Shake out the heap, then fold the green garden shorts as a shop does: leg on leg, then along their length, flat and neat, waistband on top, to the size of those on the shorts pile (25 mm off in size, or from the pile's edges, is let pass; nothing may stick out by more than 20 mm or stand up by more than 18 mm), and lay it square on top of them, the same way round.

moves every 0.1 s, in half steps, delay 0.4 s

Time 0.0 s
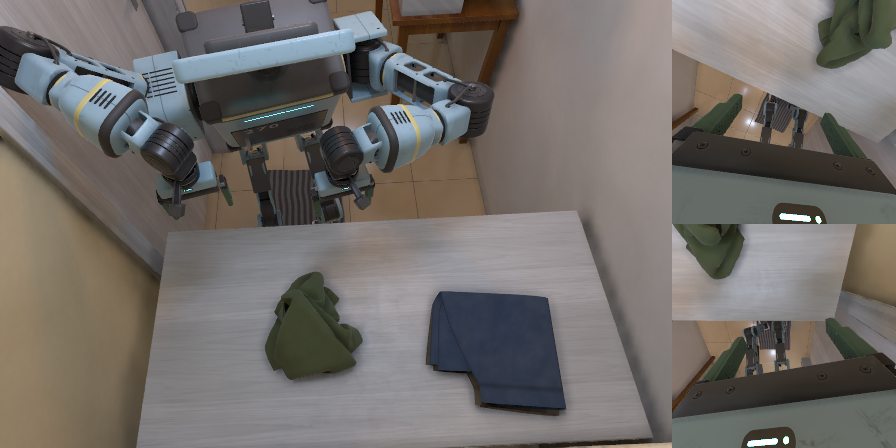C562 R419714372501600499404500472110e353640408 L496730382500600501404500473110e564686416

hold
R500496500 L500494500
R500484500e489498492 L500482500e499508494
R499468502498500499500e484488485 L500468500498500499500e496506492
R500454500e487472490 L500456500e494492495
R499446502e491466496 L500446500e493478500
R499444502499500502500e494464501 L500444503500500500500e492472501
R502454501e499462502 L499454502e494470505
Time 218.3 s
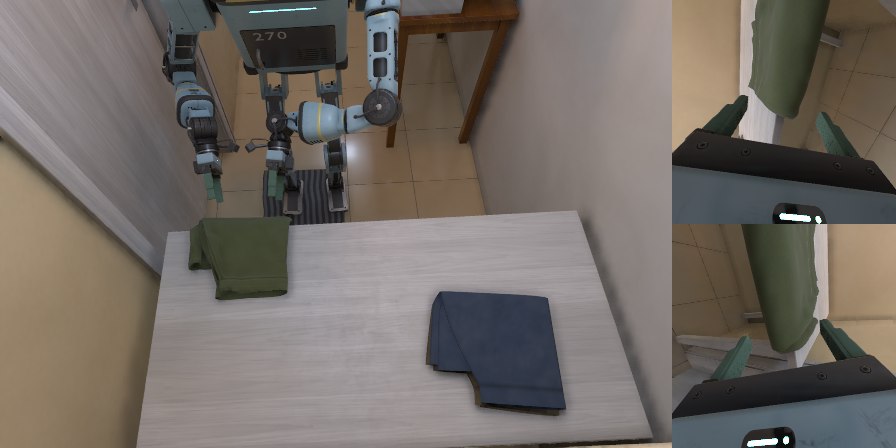C562 R401782418517544412508410457095e361764537 L446782420492544410504590544096e524737463

R501538473487500498500 L501538476486500502500
R501532473487500498500 L502532474487502500500
R503522467491500498500 L501522466490502500500e487500500
R503508457493500500500 L503510457494500501500e489492494
R503504452496500499500 L503504452496500502500e492492494
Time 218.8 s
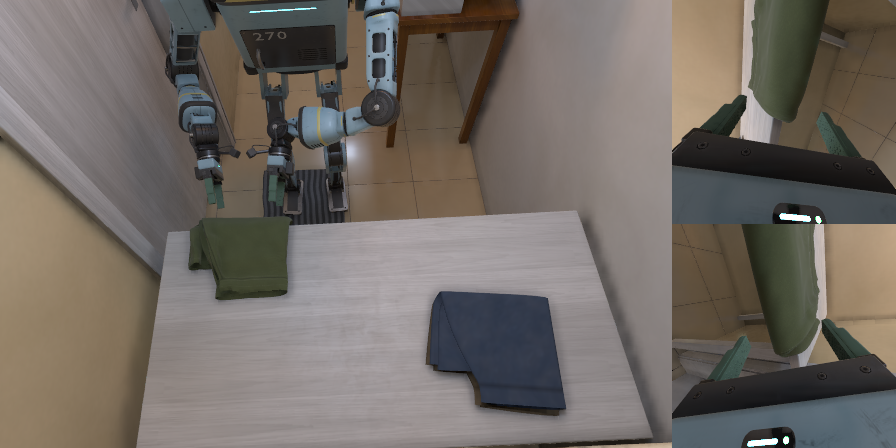C562 R401786414517539409507408462100e363765536 L446786417492539408503592539100e523738464

R503504452496500499500 L502504451496500502500e491494496
R503502452496500499500 L502502451496500499500e488494496
R503502457496500499500 L504500455496500499500e488494496
R501502473 L503500472
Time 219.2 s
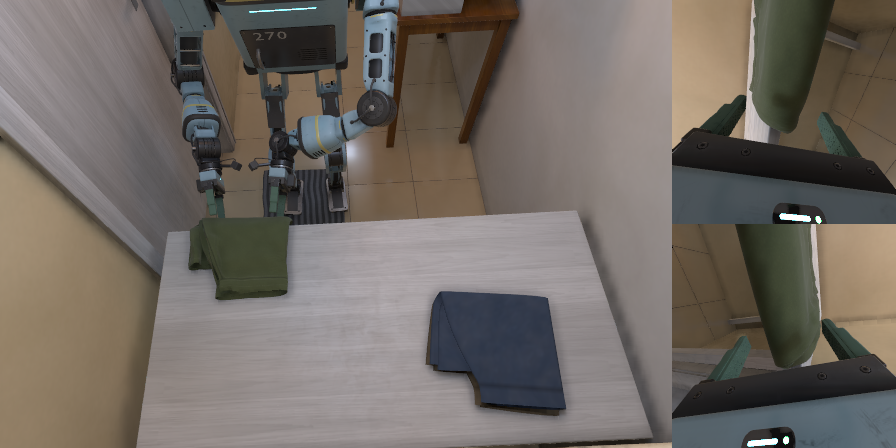C562 R401790406518532407506405469100e368767532 L446790408492532406503595532100e520739465

hold
hold
hold
hold
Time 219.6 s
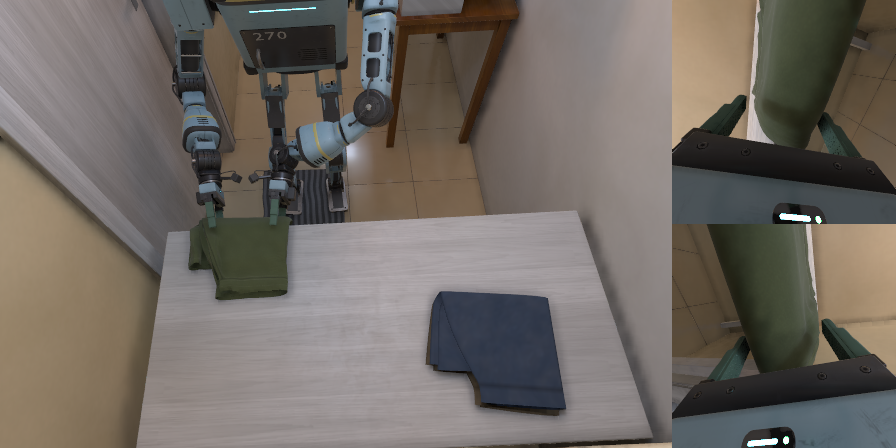C562 R402791396518529406505404472100e370768522 L447791398492529405503596529100e518738464

hold
hold
R500502500
hold
hold
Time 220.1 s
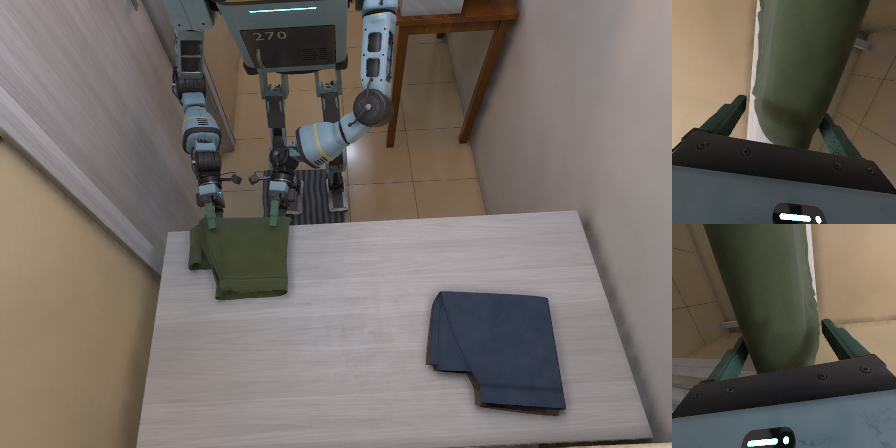C562 R402791396518529406505404472100e370768521 L447791398491529405503596529100e518738464

hold
R500496503498500499491 L499496502500500500491
R498492506498500499482 L499492504497500500482
R498490506 L500490507
R500490507497500500490 L500492507497500500490
R500490507 L500490507
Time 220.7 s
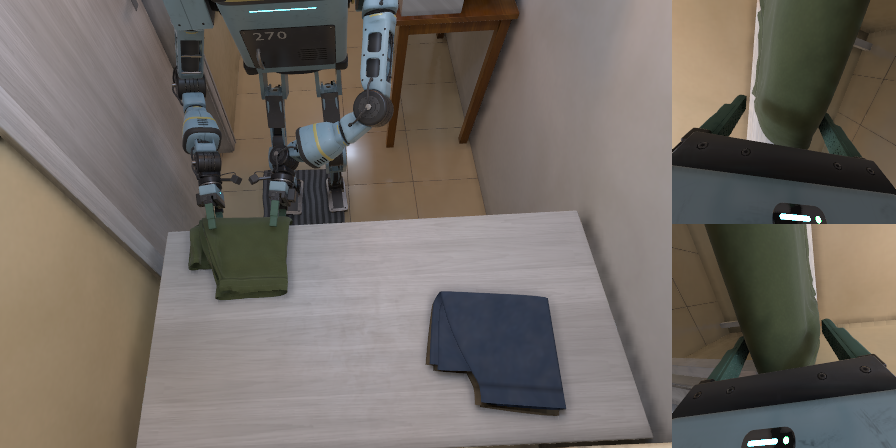C562 R402791396518529406505404472100e370768521 L447791398491529405503596529100e518738464

R500490507497500500490 L500490507497500500490
R500490507 L500490507
R501490508498500499491 L500492507497500500491
R501492506498500499500 L501490506
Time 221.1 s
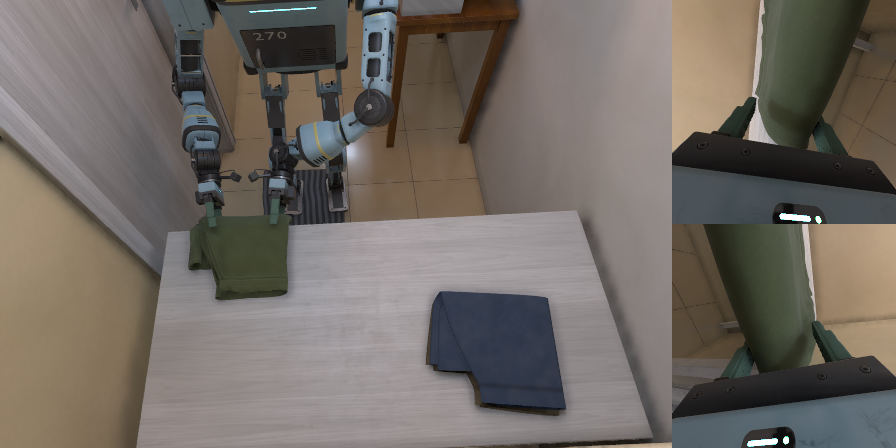C562 R402789397518528406505404473072e370768523 L446789399491527404503596527072e518738464

R500492503497500500491 L500492503497500500491
R499492502496500499500 L500492500
R499492502 L499494502
hold
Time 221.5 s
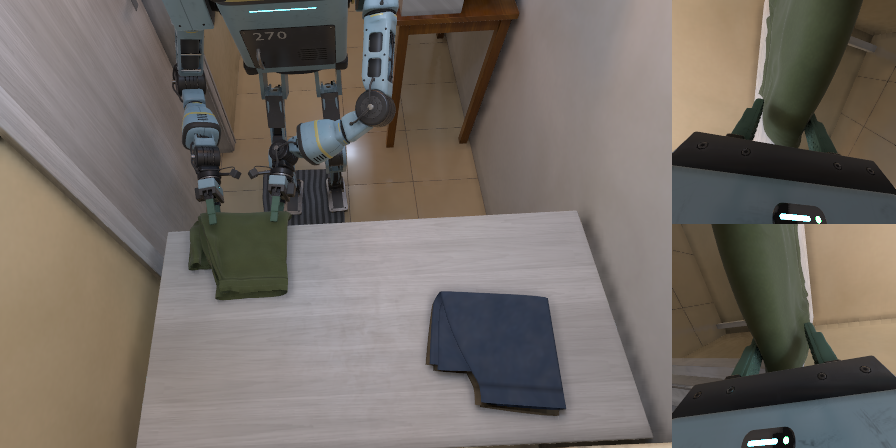C562 R402787399518526405505403474053e370768525 L446787401491526404502597526053e519737464

hold
hold
hold
R500500500500500500490 L500500500498500499490
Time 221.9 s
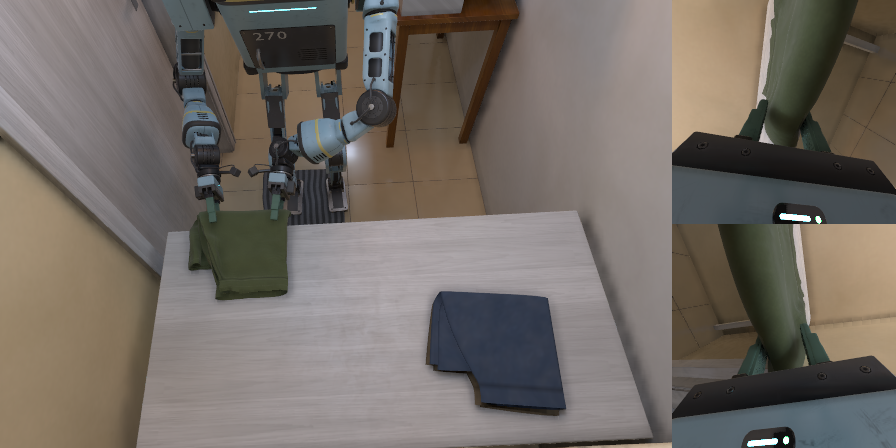C562 R402786400518524405504403476044e370768526 L446785402491525403502597525045e520737463

hold
hold
hold
hold
hold
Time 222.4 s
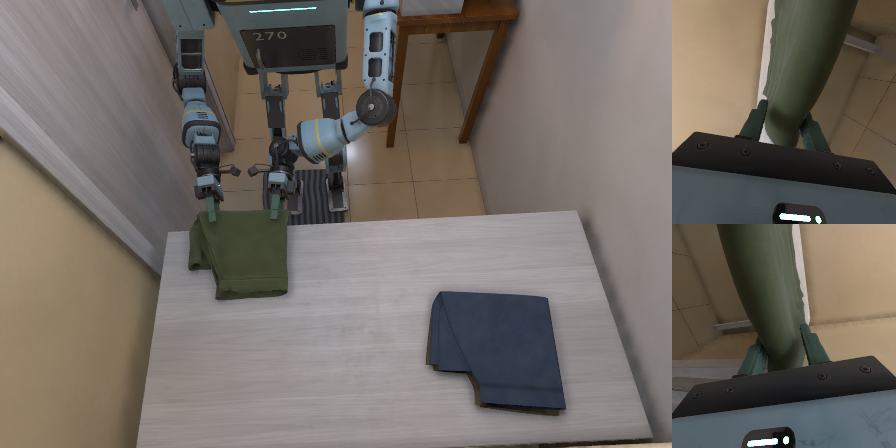C562 R402785400518524405504403476042e370768526 L446785402491524403502597524045e520737463

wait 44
R500500500500500500490 L500498500500500500490
hold
L500500500500500500497
R500500500500500500497
hold
hold
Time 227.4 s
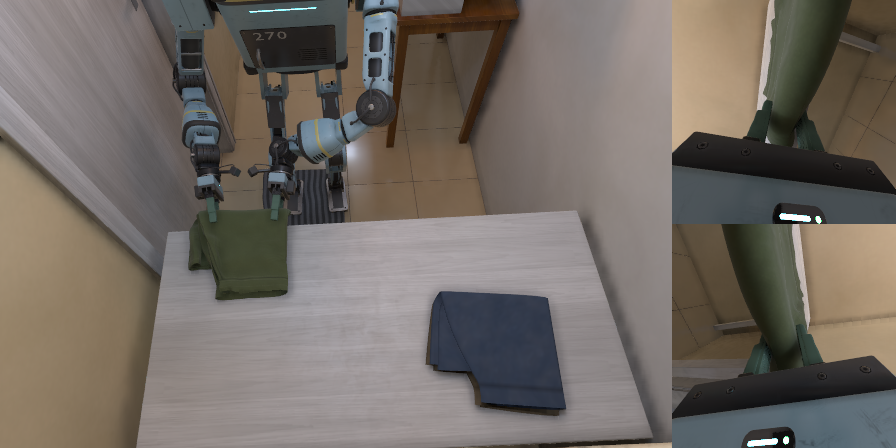C562 R402785400518524405504403476033e370768526 L446785402491524403503597524026e520737463

R500500500500500500490 L500500500500500500490
R500500500500500500490 L500500500500500500490
R500500500500500500493 L500500500500500500492
R500502500500500500493 L500502500500500500492
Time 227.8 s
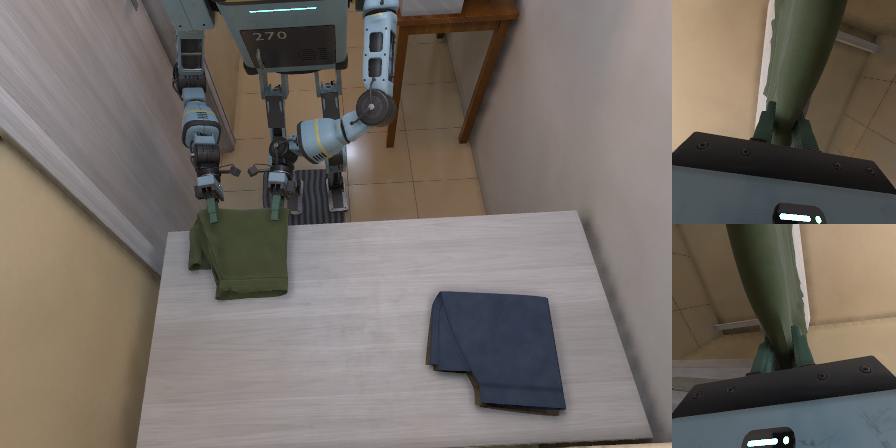C562 R402785400518524405504403476022e370768526 L446785402491524403503597524024e520737463

R499502502500500500494 L502502501500500500494
R499502502500500500494 L502502501500500500494
R500502500500500500494 L502502501500500500495
hold
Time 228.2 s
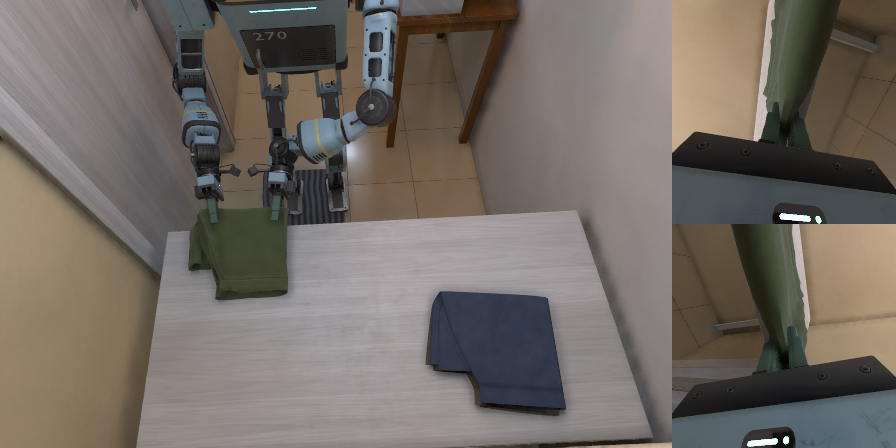C562 R402785400518524405504403476012e370768526 L446785402491524403503597524012e520737463

L500500500
hold
hold
hold
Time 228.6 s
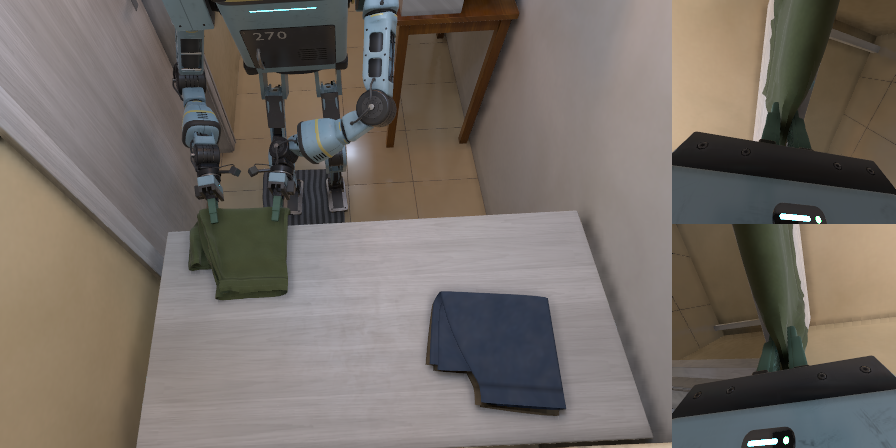C562 R402786400518524405504403476011e370768526 L446786402491524403502597524011e520737464

hold
R499488494506500502500 L499488494506500499500
R501476488510500503500 L501476488511500498500
R501470486513500502500 L501470486513500500500e512472481
R501470486515500504500 L502470484516500499500e510470480
R501454476519500504500 L503454477520498497500e514460475
R501440468524500505500e471480425 L503438470524498498500e516450472
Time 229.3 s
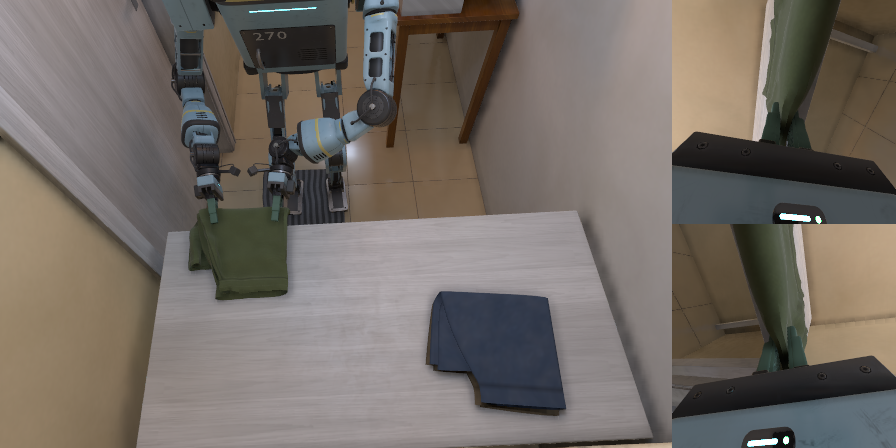C562 R402784399518527405505404474011e369768526 L446784401491527404503596527011e520737463

R500432467526500505500e477474415 L503432467527500498500e515444471
R503434470526500505500e484470412 L501432468527500498500e511442476
R502438471524500505500e492470418 L501436473521500499500
R499442474518500503500e499472429 L502440474516500499500
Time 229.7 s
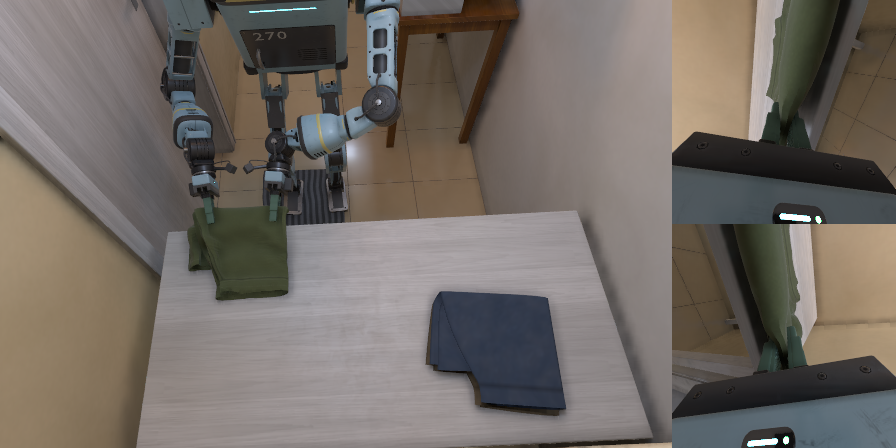C562 R402775395517539410507408461010e363765517 L447775397492540409504592539011e523730459

R501444476515500504500e504474435 L504442475514500498500
R499442474512500504500 L502440474514500498500
R501442473513500502500 L501442476514500498500
R499444474513500502500 L501444476513500500500
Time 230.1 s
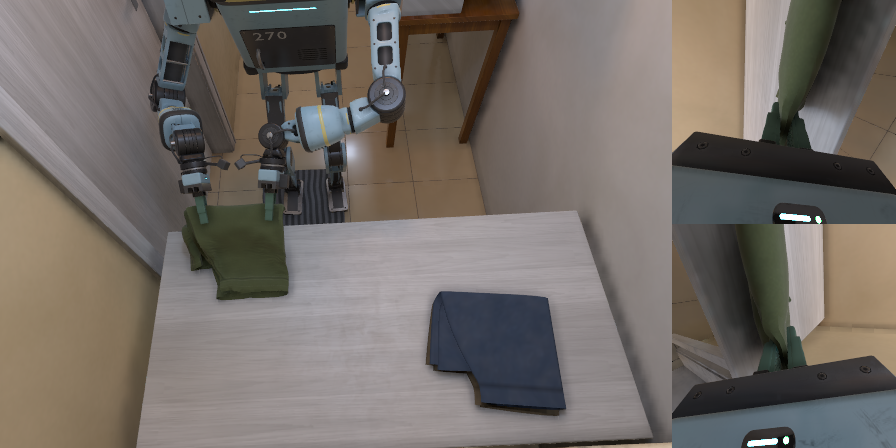C562 R403761388516555418510417446010e359759498 L447761390492555417505583555010e525718453

R501442476515500504500 L502442474513500500500
R501444476513500502500 L503442477514500498500
R502446484509500502500 L504446485
R502450494 L503450492504500498500
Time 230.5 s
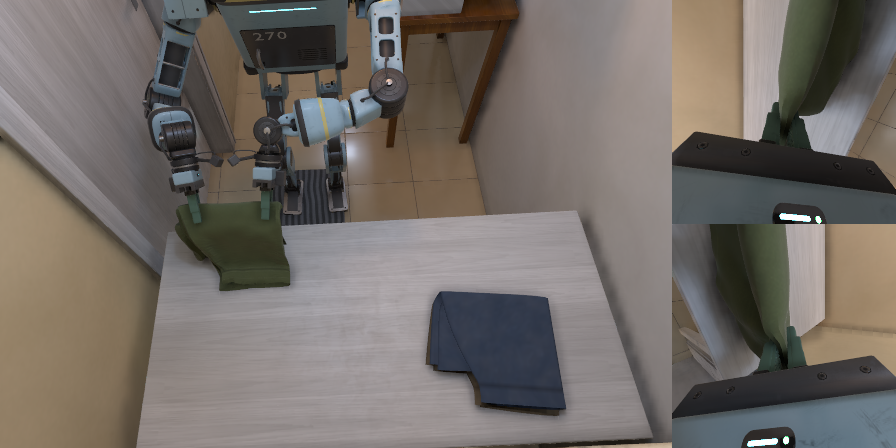C562 R403749383515563424512423438010e360752484 L447749385493564424506577564010e525709450

R502450497503500502500 L504450498503500500500
R501448496 L504448498503500500500
R501448496502500501500 L504450495503500500500e498464496
R502452497503500500500 L504452498
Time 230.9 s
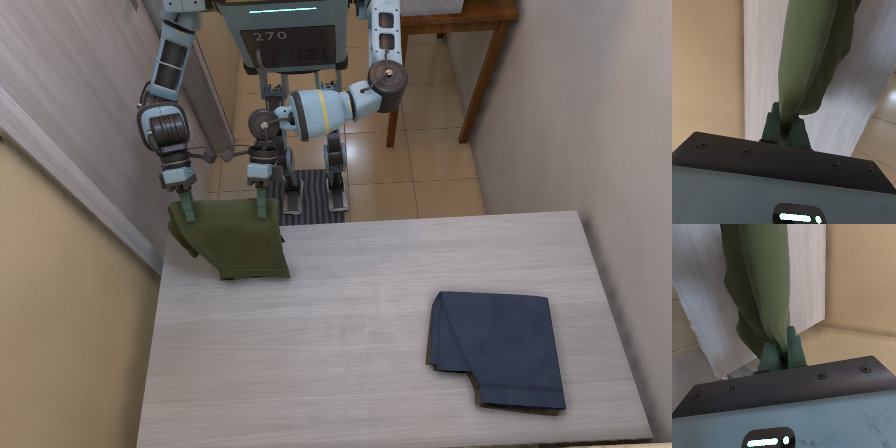C562 R403737378514570430513428431010e363744472 L447737380493570429507572570010e523701449

R510460500 L512458501
R518466506e520486480 L519466504
R522470507 L524470508
R525470507 L527470508
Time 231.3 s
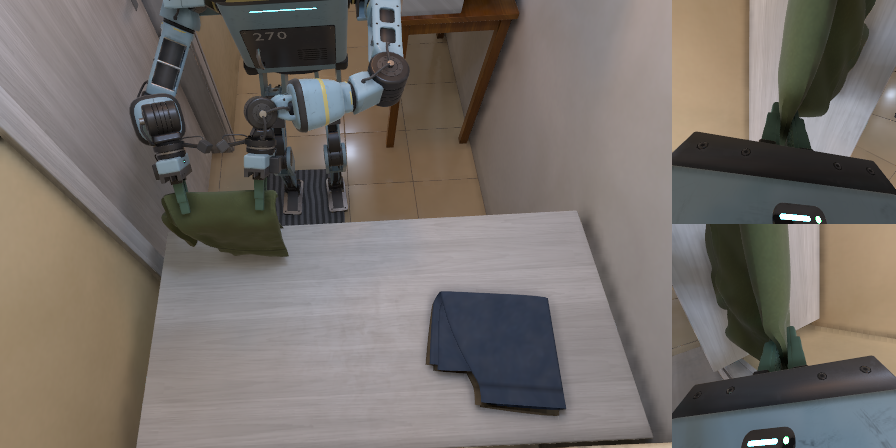C562 R404726378514571431513430430010e364738465 L448726380493572430507570571010e523695448

R536482509500502503500 L537480508
R549492512 L551492509
R558498513500502500500 L558498509503502500500
R560496513500504500500 L561498509
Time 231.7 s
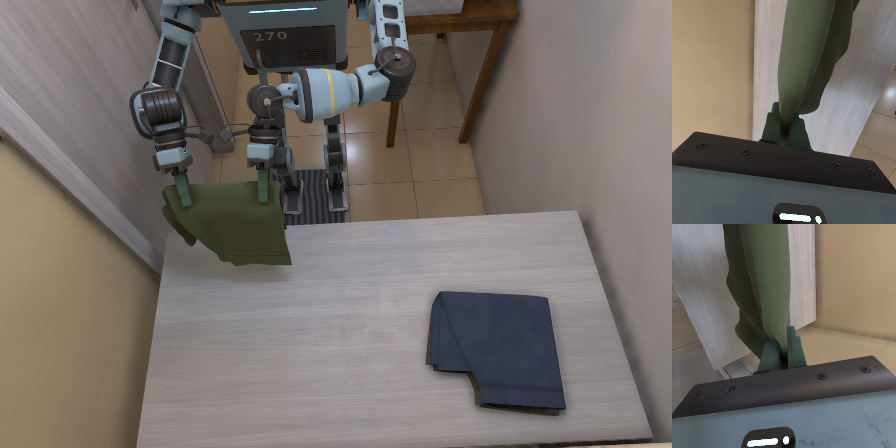C562 R408719379514572432513430430010e367734461 L452718381493571430507570571010e526691448

R566498515500504500500 L569498512500504500500
R577500518500504500500 L579500512
R583500520500504500500 L584500511500504500500e579500528
R583498520500504500500 L585500514e579498532
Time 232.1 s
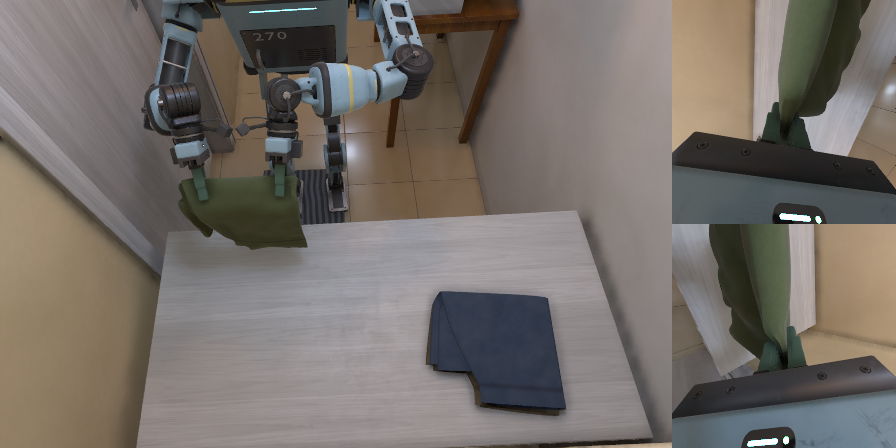C562 R419717381512572431512430429010e373733458 L463716383493572431508569572010e536690449

R581500519500504500500 L583498513500504500500e573500536
R581500519 L583500513
R583498520500504500500 L583498513498504499500
R583500520 L583500513500504497500
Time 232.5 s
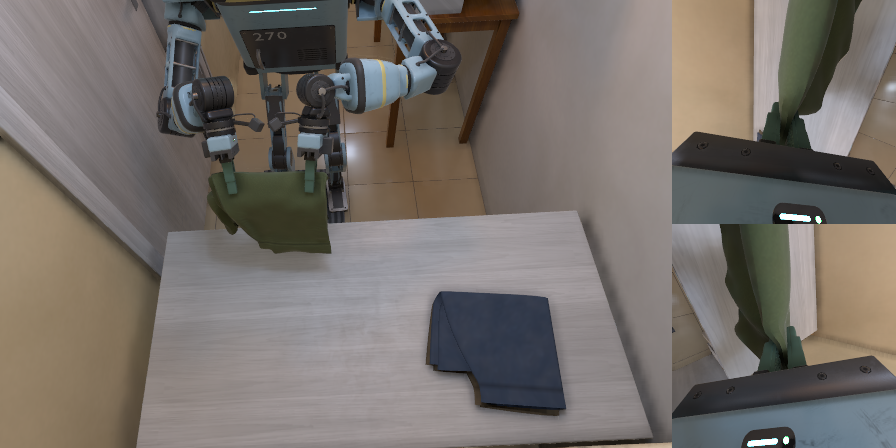C562 R436717385510572431510430429010e384732455 L480716385491572431509570571010e552692453

R583500520500504500500 L584498511501504498500
R581500519500504500500 L583500513500504500500
R581498519500504500500 L585500514500504500500
R578498519502504501500 L582500512
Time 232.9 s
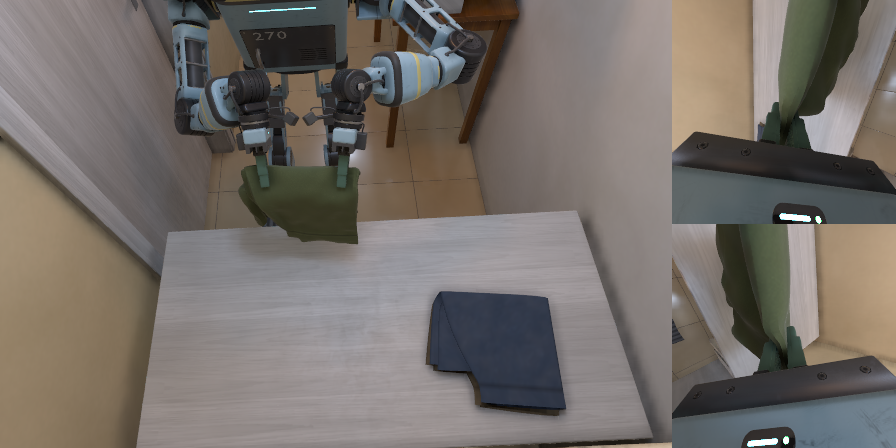C562 R454717389508572431508430429010e397730453 L498716388489572431511570571010e568692462

R565500517 L567498511500502500500
R549500512500502500500 L551500509e531492536
R540500510 L542498507500502497500
R537500511500502500500 L540498507
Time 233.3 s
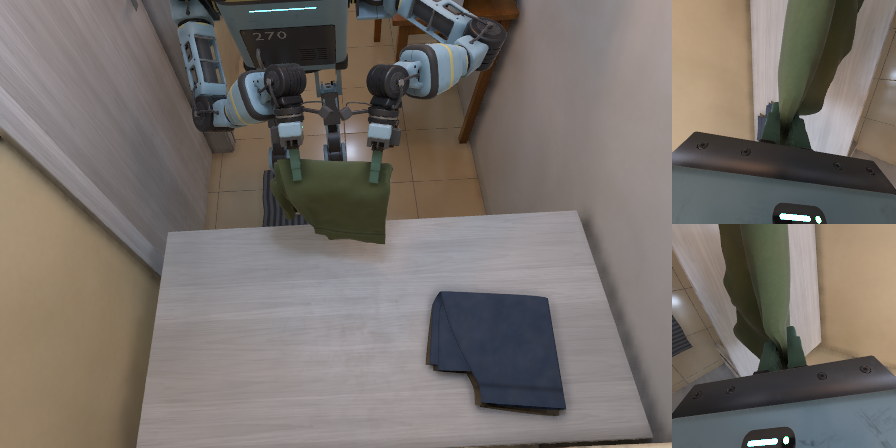C562 R472717393507572431506430429010e411727453 L516716391487572432513570571010e581693474

R531498509e517480498 L534496505500502500500
R521500506e505480494 L524500505
R506500502 L510500503
hold
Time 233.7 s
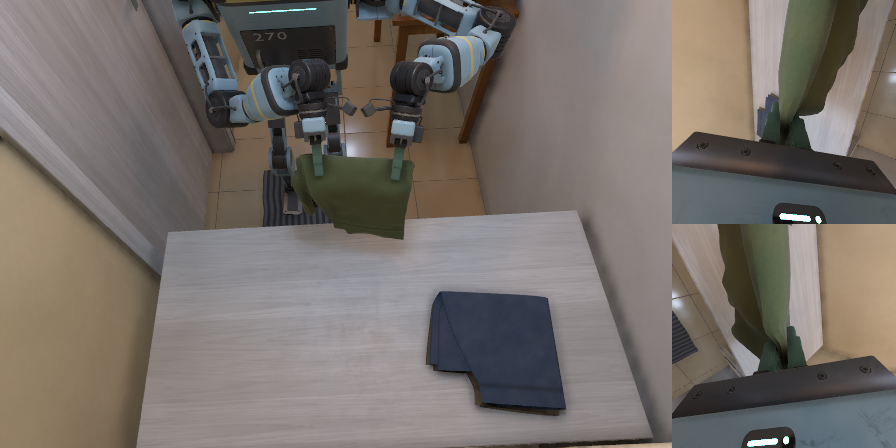C562 R483717396505572431505430428010e421724454 L527716393486572432515570570010e589692482

hold
hold
hold
hold
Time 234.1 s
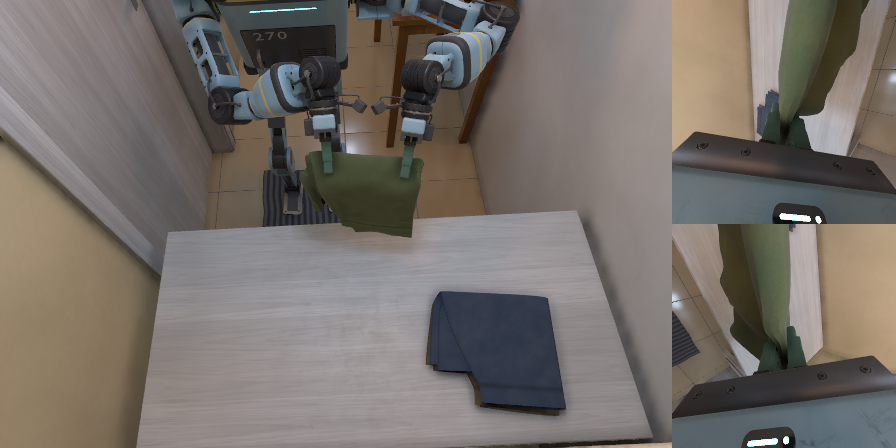C562 R487716397505572430505430429010e424721454 L531716393485572432515570570010e591692486

hold
hold
hold
hold
